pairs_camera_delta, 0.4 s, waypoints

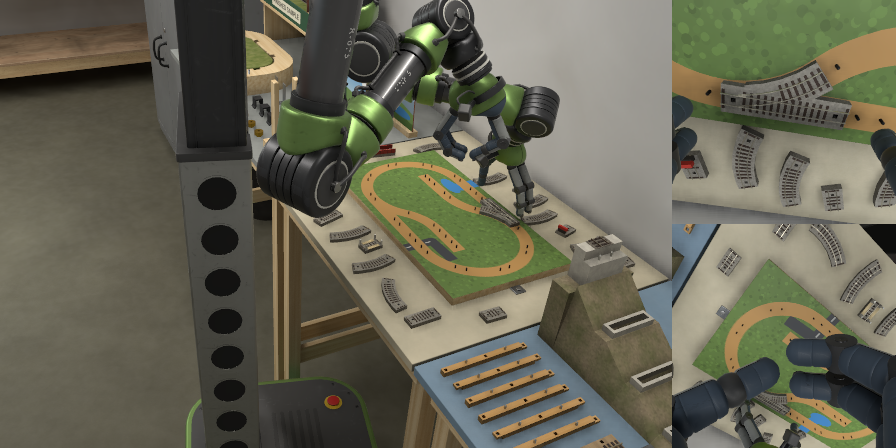R 224 -112 1150, -4 83 56, -94 -22 26, 5, tips 0 -11 129, 12 10 131, -12 10 131. L 361 -66 1464, 6 81 58, -50 -48 72, 119, tips 0 69 145, 12 -68 147, -12 -67 147. Base. Camera 1663, 4 -83 -55

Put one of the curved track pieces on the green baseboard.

R: position x=+0 y=+0 z=+0 rotation rx=+0.0 ry=+0.0 rz=-0.1 thumb thumb_x=+0 thumb_y=-1 thumb_z=+0 index index_x=+0 index_y=+0 index_z=+0 middle middle_x=+0 middle_y=+0 middle_z=+0 | L: position x=+1 y=-7 z=+7 rotation rx=+0.0 ry=+0.1 rz=+0.4 grip=-27 thumb thumb_x=+0 thumb_y=-15 thumb_z=+0 index index_x=+0 index_y=+14 index_z=+0 middle middle_x=+0 middle_y=+14 middle_z=+0 | base forward=+0 left=+0 turn_left=+0.0
